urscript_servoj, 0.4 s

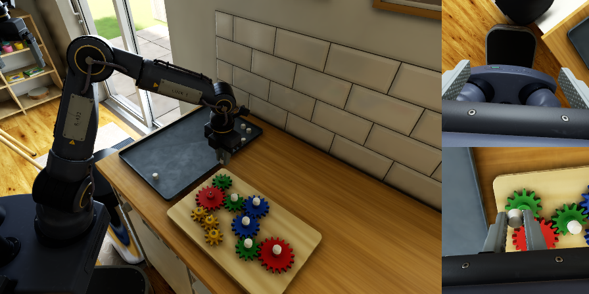R joints 9 23 -74 89 20 65 -38, 226 -611 1023, 0 0 -100, -71 -71 0, 20. L joints -49 28 -3 59 -13 108 44, 377 -16 1287, 0 0 -100, 0 -100 0, 110. Torso joints 543. Base. Camera -381 -611 1627, 74 1 -67, -1 -100 -2
servoj([0.1616, 0.4006, -1.2858, 1.5471, 0.3454, 1.1321, -0.6647]) # right
rq_move(208) # right
servoj([-0.8567, 0.4831, -0.0465, 1.0306, -0.2272, 1.8802, 0.7706]) # left
rq_move(0) # left
set_torso([0.543])
set_base([0.000, 0.000, 0.0000])

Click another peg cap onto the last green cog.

servoj([0.1867, 0.3811, -1.2851, 1.6220, 0.3430, 1.0678, -0.7160]) # right
rq_move(255) # right
servoj([-0.8562, 0.4830, -0.0466, 1.0318, -0.2274, 1.8787, 0.7701]) # left
set_base([0.000, 0.000, 0.0005])
